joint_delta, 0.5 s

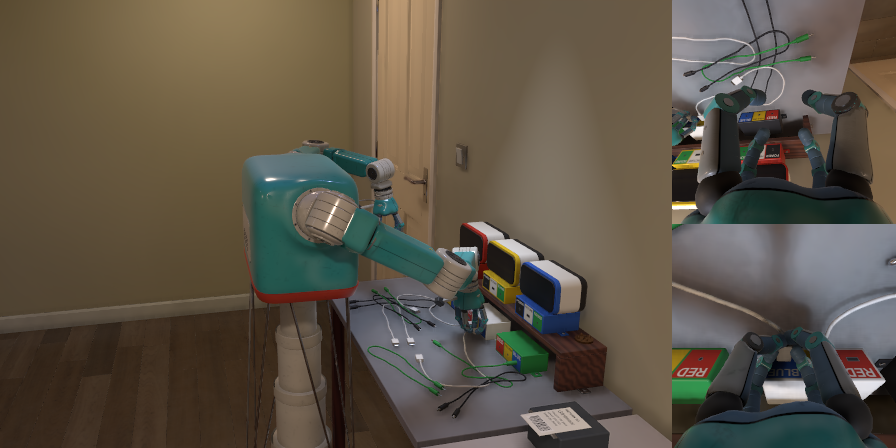R joints 61 10 -68 63 53 -78 17, 493 -20 28, 12 0 -99, 69 72 8, 9, tips 0 -3 120, 8 0 122, 0 19 123, -18 0 123. L joints 46 83 -48 134 79 -82 10, 353 330 217, 15 -1 -99, -61 78 -10, 55, tips 0 34 123, 34 0 123, 0 -34 123, -34 0 123. Torso joints 507. Base. Camera -229 -1583 816, 20 94 -27, 98 -21 -1

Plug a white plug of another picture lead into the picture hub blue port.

R496505498518499494509491t500527474i461500456m500456460r542500459 L500500500500500500500499t500500500i501500500m500499500r500500500 B500500500
